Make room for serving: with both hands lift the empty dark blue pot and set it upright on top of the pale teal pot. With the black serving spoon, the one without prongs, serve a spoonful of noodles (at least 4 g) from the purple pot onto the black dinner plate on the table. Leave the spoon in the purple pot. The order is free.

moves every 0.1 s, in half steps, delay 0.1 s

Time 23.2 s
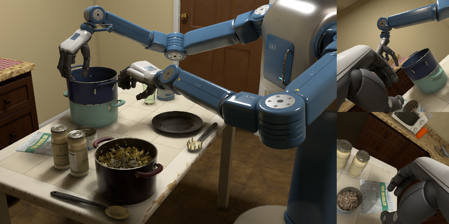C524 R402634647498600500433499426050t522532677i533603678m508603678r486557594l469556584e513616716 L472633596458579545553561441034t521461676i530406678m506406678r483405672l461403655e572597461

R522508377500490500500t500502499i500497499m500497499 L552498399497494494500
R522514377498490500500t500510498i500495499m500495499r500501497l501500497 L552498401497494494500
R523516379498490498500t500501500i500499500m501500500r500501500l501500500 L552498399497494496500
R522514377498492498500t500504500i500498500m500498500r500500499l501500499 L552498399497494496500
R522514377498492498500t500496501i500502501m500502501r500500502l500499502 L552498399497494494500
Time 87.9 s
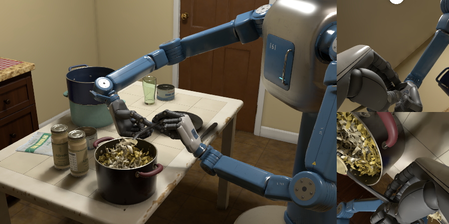C524 R482668588588493452495597478005t521551676i535578678m505577678r485561580l469560572e509619704 L493670604407504537501600492005t521448676i533423677m509420677r485439579l469440572e615672492

hold
hold
hold
hold
Lt505481494i498510496
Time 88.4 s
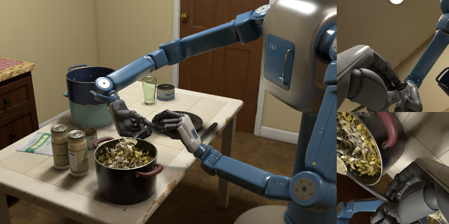C524 R482668588588493452495597478005t521551676i535578678m505577678r485561580l469560572e509619704 L493670604407504537501600492005t521448676i533423677m509420677r485439579l469440572e615672492

Lt502491497i499505498m500505498
Lt499500500i500499500m500500501
Lt500501500m500499500
Li500499500
Rt502538483i494479491 Lt500500499m500499499
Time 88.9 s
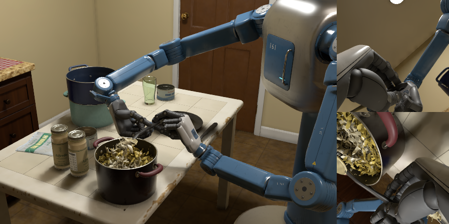C524 R482668588588493452495597478005t521551676i535578678m505577678r485561580l469560572e509619704 L493670604407504537501600492009t521450676i533421678m509418677r485439579l469440572e615672492

Lt500501500i500498500m500498500
Lt500506500i500493500m500494500r500501502l500501502
Lt500510500i500487500m500491500l500500504
Lt501511500i500487500m500490500r500502508l501502505
Lt501507501m500493501r500502506l502503508
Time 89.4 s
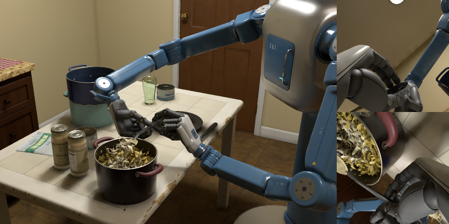C524 R482668588588493452495597478005t520551676i533578678m505577678r485561580l469560572e509619704 L493670604407504537501600492026t521457676i534411678m509410677r486440582l468441575e615672492

Lr500501504
Lr500502505l501502504
Ll500500503
L504498497r500500503l500500502
L508496497r500500503
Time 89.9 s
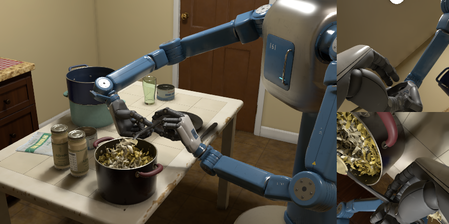C524 R482668588588493452495597478005t520551676i533578678m505577678r485561580l469560572e509619704 L493670604407504537501600492036t521463677i534405678m509405678r486444591l469444584e615672492

L511496494r500499502
L519496491r500500502
L528496486
L534496485
Rt501538483i495478490m503480489 L536496483
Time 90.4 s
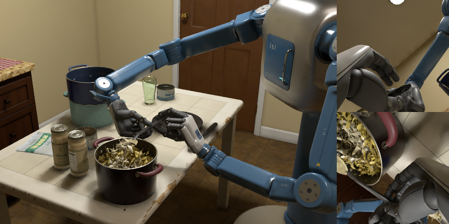C524 R482668588588493452495597478005t520551676i533578678m505577678r485561580l469560572e509619704 L497669602407504537501600492036t521463677i534405678m509405678r486443594l469444584e618672489

L538496482
Rt501538484m499481491 L538494482
Ri497480491m494484492 L530496485
L521496491
Rt506538484i498480492m497481490 L513496494
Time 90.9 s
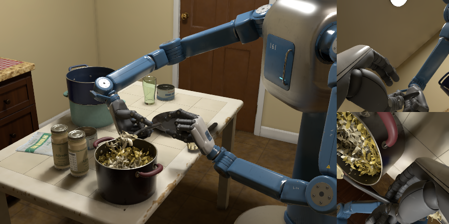C524 R482668588588493452495597478005t517551676i531577677m510579679r485561580l469560572e509619704 L506669598407504537501600492036t521463677i534405678m509405678r486443594l469444584e625671484

L506496497
Rm498479489
hold
hold
Rt508539484i497482492
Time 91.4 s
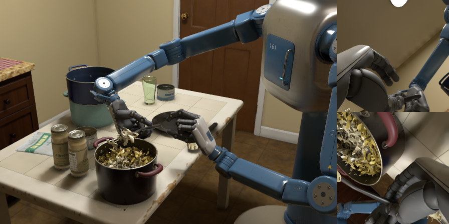C524 R482668588588493452495597478005t517551676i532576678m511579679r485561580l469560572e509619704 L507668597407504537501600492036t521463677i534405678m509405678r486443594l469444584e626670483

hold
hold
hold
hold
Rt508539483
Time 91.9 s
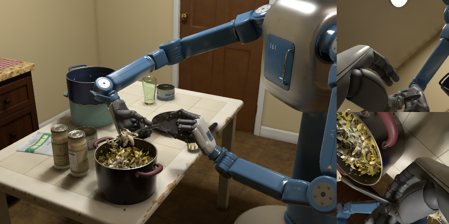C524 R482668588588493452495597478005t518551676i534576678m511579679r485561580l469560572e509619704 L507668597407504537501600492036t521463677i534405678m509405678r486443594l469444584e626670483

hold
hold
Rt509539483m496479488
hold
hold
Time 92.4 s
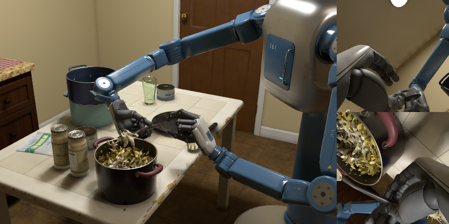C524 R482668588588493452495597478005t518551676i534576678m507578678r485561580l469560572e509619704 L507668597407504537501600492036t521463677i534405678m509405678r486443594l469444584e626670483

hold
hold
hold
hold
Ri495480491
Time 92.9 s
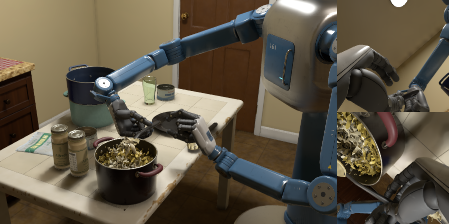C524 R482668588588493452495597478005t520550676i534577678m504577678r485561580l469560572e509619704 L507668597407504537501600492036t521463677i534405678m509405678r486443594l469444584e626670483

hold
hold
hold
hold
hold
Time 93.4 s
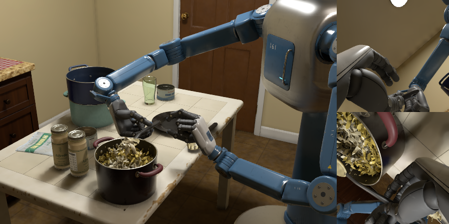C524 R482668588588493452495597478005t520550676i534577678m504577678r485561580l469560572e509619704 L507668597407504537501600492036t521463677i534405678m509405678r486443594l469444584e626670483

hold
hold
hold
Ri495479490m503480489
hold
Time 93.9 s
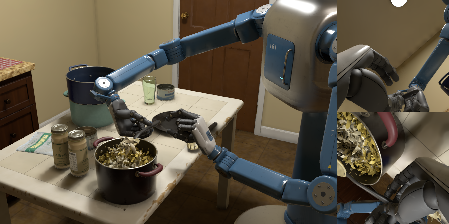C524 R482668588588493452495597478005t520550676i534577678m504577678r485561580l469560572e509619704 L507668597407504537501600492036t521463677i534405678m509405678r486443594l469444584e626670483

hold
hold
hold
R505496505 L507496493
R508492513500502502500t505540483i495478490m505480489 L514492486498502498500
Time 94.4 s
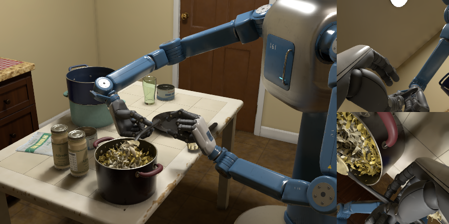C524 R482668588588493452495597478005t520550676i534577678m502575677r485561580l469560572e509619704 L507668597407504537501600492036t521463677i534405678m509405678r486443594l469444584e626670483

R514486524501502504500 L524488474497502494500
R519482536501502504500t504540483m501482490 L531484465497500492500
R524480551503502506500m495486493 L540480456497502492500
R530480564503504506500 L545478449497502490500
R534482578501504506500m499482491 L548478444494502489500
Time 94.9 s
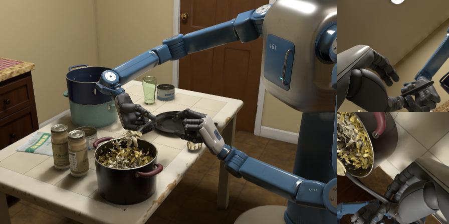C524 R486664598587498450491597480005t521550677i534577678m509577678r485561580l469560572e513617715 L515665588408511538507599489036t521463677i534405678m509405678r486443594l469444584e633665473

R537486587501504504500m497483491e540474581 L548476444495502491500
R540492591502504502500e544470580 L546474445497502490500
R540496593502504502500i495479491m500481490 L546476445497502490500
R541502597502502502500 L547478447497502490500
R541506597502502502500 L547478447497502490500
